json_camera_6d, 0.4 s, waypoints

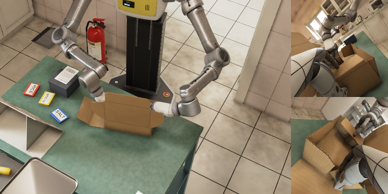R -183 96 1905, -13 79 60, 97 22 -8, 0, tips 19 44 122, 19 58 124, 7 50 66, -11 47 60. L 26 96 1874, -45 53 72, 87 43 23, 35, tips 13 -19 134, 16 -94 134, 7 -47 77, -11 -44 68. Base. Camera 2362, 5 -66 -75
{"right": {"position": [-0.183, 0.096, 1.905], "rotation": [0.191, -0.571, 0.798, 0.973, 0.218, -0.077], "gripper": 0.000, "thumb": [0.019, 0.044, 0.122], "index": [0.019, 0.058, 0.124], "middle": [0.007, 0.050, 0.066], "ring": [-0.011, 0.047, 0.060]}, "left": {"position": [0.026, 0.096, 1.874], "rotation": [0.190, -0.732, 0.654, 0.874, 0.430, 0.228], "gripper": 0.035, "thumb": [0.013, -0.019, 0.134], "index": [0.016, -0.094, 0.134], "middle": [0.007, -0.047, 0.077], "ring": [-0.011, -0.044, 0.068]}, "base": [0.000, 0.000, 0.000]}

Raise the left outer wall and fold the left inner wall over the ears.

{"right": {"position": [-0.183, 0.100, 1.909], "rotation": [0.190, -0.582, 0.791, 0.974, 0.212, -0.078], "gripper": 0.000, "thumb": [0.022, 0.067, 0.109], "index": [0.023, 0.040, 0.111], "middle": [0.007, 0.048, 0.068], "ring": [-0.011, 0.047, 0.060]}, "left": {"position": [0.027, 0.106, 1.886], "rotation": [0.179, -0.741, 0.648, 0.947, 0.308, 0.091], "gripper": 0.020, "thumb": [0.012, -0.023, 0.133], "index": [0.017, -0.082, 0.135], "middle": [0.007, -0.047, 0.076], "ring": [-0.011, -0.044, 0.067]}, "base": [0.000, 0.000, 0.000]}
